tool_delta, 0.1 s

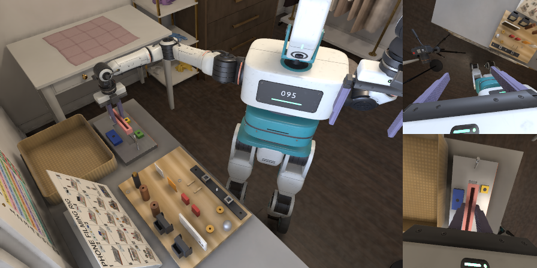R -395 926 931, 0 100 0, 77 0 64, 29. L 398 516 490, 0 100 0, -95 0 32, 128. Base. Camera 1052, -1 75 67, 100 1 0

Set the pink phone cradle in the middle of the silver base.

R506501523500500500495 L500500500
